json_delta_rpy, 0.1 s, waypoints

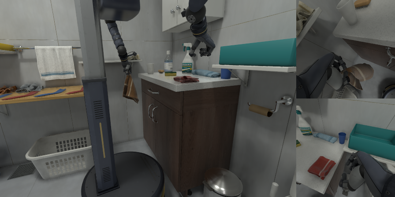R 366 -227 1002, 4 50 -87, 100 -8 0, 16, tips 17 25 107, 17 68 108, 7 44 74, -10 40 66, -22 39 59. L 198 430 865, -10 -13 -99, -60 -79 16, 0, tips 18 -38 106, 20 -54 107, 7 -45 62, -10 -43 56, -22 -42 51. Base. Camera -162 -812 1000, 38 89 -26, 91 -41 -3

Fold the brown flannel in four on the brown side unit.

{"right": {"position": {"x": -0.5, "y": -0.2, "z": 0.0}, "rotation": {"roll": -0.7, "pitch": 0.4, "yaw": 0.1}, "thumb": {"thumb_x": 0.3, "thumb_y": 0.3, "thumb_z": -0.6}, "index": {"index_x": 0.0, "index_y": -0.1, "index_z": -0.1}, "middle": {"middle_x": 0.0, "middle_y": 0.0, "middle_z": -0.5}, "ring": {"ring_x": 0.0, "ring_y": 0.8, "ring_z": -0.2}, "little": {"little_x": 0.2, "little_y": 0.0, "little_z": 0.1}}, "left": {"position": {"x": 6.5, "y": -0.5, "z": 38.5}, "rotation": {"roll": -0.6, "pitch": 0.4, "yaw": -3.5}, "grip": 0.01, "thumb": {"thumb_x": 1.3, "thumb_y": -9.9, "thumb_z": -6.0}, "index": {"index_x": 1.0, "index_y": 7.6, "index_z": -3.9}, "middle": {"middle_x": 0.0, "middle_y": 0.2, "middle_z": 0.7}, "ring": {"ring_x": -0.1, "ring_y": 0.4, "ring_z": 0.1}, "little": {"little_x": 0.4, "little_y": 0.2, "little_z": 0.0}}}
